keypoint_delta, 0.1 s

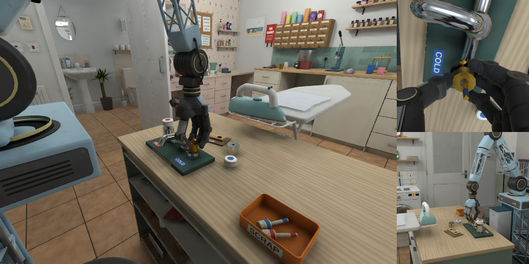R -24 307 604, 0 100 0, 65 0 76, 34, tips 0 -27 175, 30 17 176, 0 30 179, -30 15 176. Camera 386, 0 40 92, 100 1 0

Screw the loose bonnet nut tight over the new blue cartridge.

R501500501498500529500500473t500513496i500500501m500486497r500500500
